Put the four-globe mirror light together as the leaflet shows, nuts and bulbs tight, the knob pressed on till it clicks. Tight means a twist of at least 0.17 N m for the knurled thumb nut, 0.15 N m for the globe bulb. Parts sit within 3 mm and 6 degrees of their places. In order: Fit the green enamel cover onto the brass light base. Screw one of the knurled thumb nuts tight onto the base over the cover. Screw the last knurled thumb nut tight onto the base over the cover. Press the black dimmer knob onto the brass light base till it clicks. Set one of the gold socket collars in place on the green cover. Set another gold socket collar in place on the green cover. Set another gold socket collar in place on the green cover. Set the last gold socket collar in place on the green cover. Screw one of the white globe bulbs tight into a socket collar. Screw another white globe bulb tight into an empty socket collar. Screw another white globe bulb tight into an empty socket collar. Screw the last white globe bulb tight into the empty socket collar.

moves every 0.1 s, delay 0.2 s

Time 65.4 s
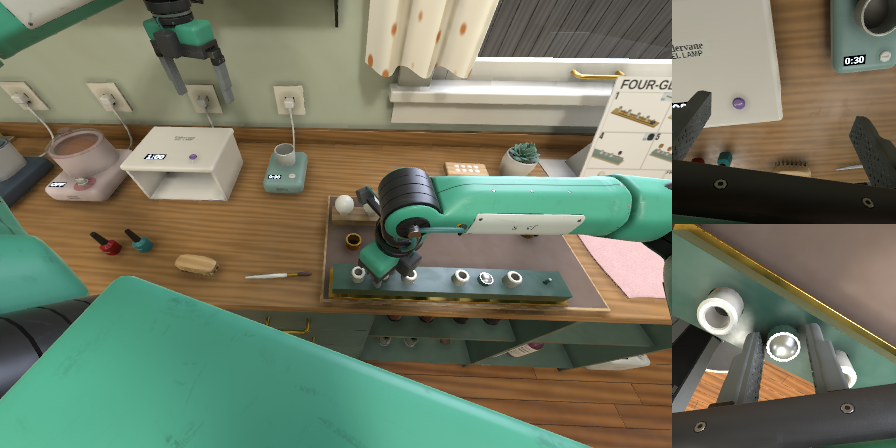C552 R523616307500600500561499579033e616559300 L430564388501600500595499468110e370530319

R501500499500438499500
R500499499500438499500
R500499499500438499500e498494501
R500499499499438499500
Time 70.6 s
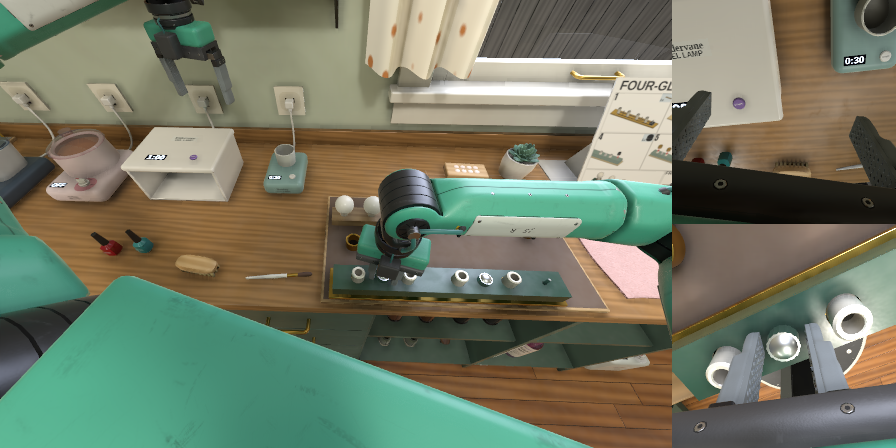C552 R523617307500600500600500492033e616563300 L430565388501600500595499468110e370531319

R501499499500439499500
R501499499500438500500e499493500
R501499499500438500500
R501499499500438500500
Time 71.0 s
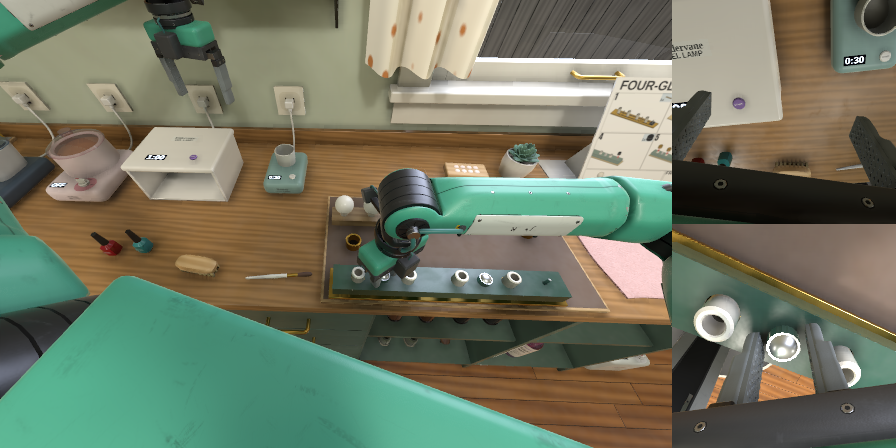C552 R523616307500600500560500580033e616560300 L430564388501600500595499468110e370530319

R500499499500438499500
R500500499500438499500
R500500499499439499500
R501499499499439500500
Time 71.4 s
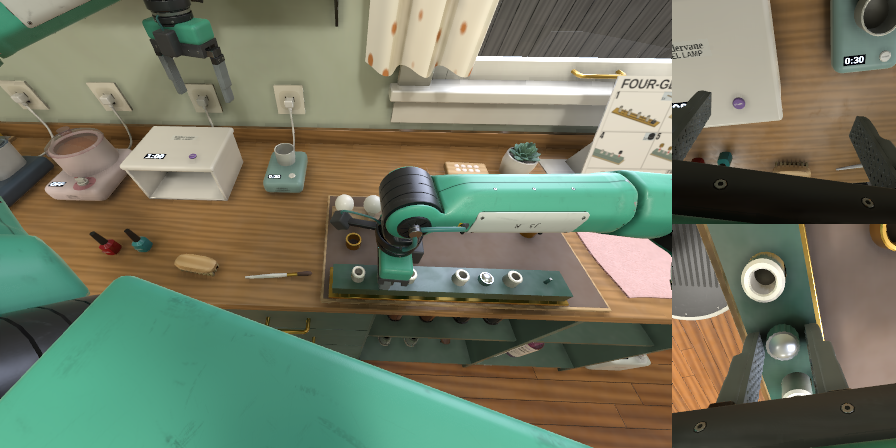C552 R523616307500600501476499597033e616558300 L430564388501600500595499468110e370530319

R501499499500438500500e502496499
R501499499500438500500
R500499499500438499500
R500499499500441499500
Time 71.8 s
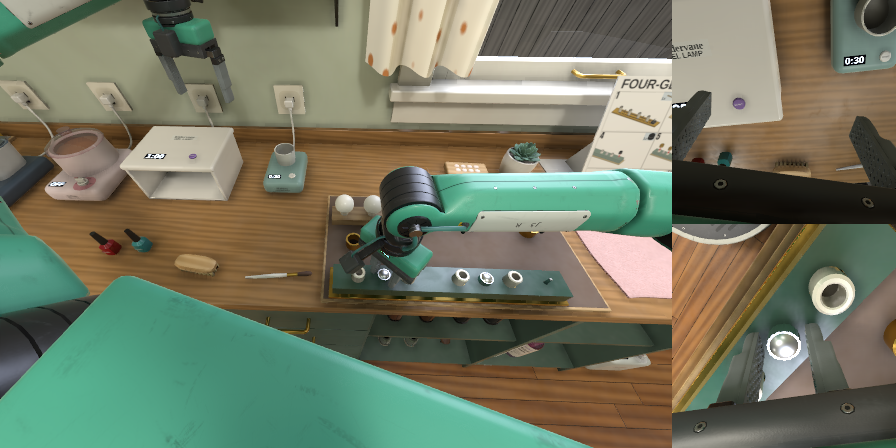C552 R523616307500600500410500543033e616557300 L430564388501600500595499468110e370530319

R500500499500453500500
R500500498500468500467
R501499498500484500500
R501499499
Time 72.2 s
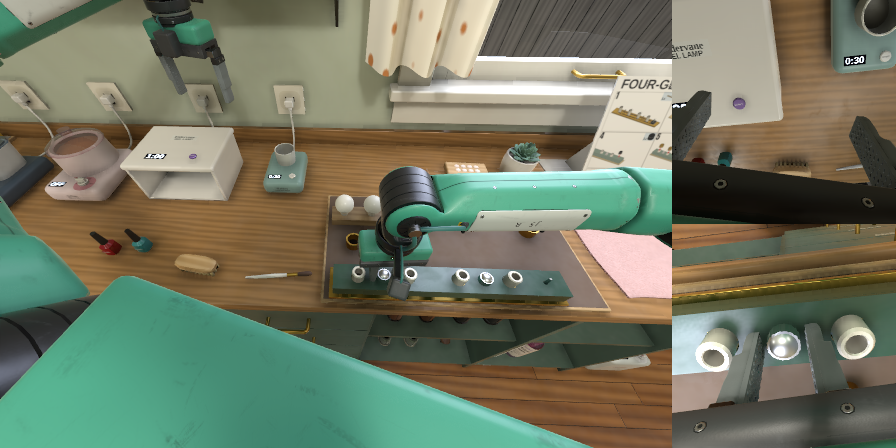C552 R523616307500600501401500487032e616557300 L430564388501600500595499468110e370530319

hold
R501499499500504500500
R501499499500523500500
R501499499500545500500e499498501
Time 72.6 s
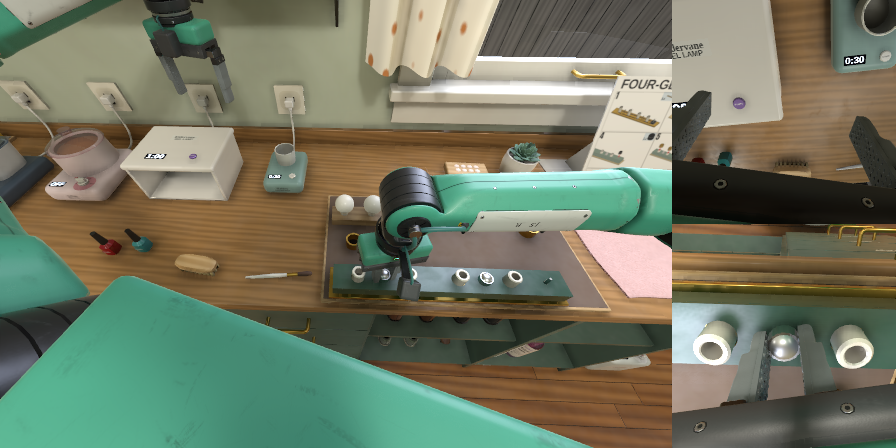C552 R523616307500600500401500484022e616557300 L430564388501600500595499468110e370530319

R501499499500556500500
R501499499500558501500
R501499499501559501500
R501499499501559501500
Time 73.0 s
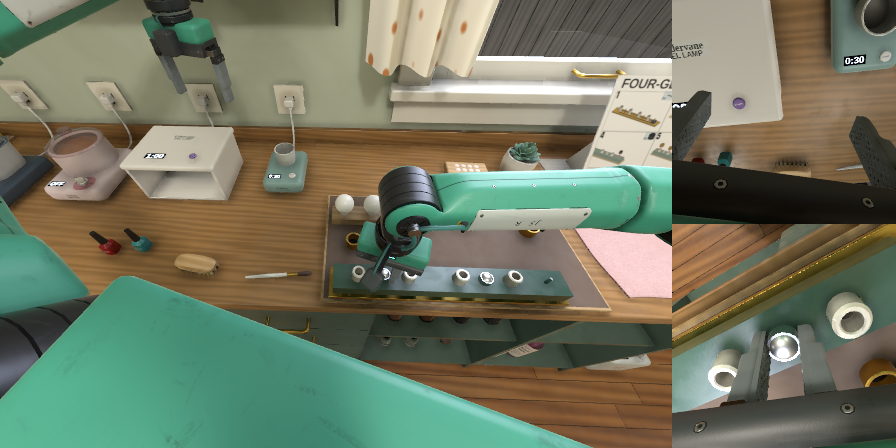C552 R523616307500600500415500553022e616556300 L430564388501600500595499468110e370530319

R501499499501558501500
R501499499501558501500
R501499499501558501500
R501499499501559501500
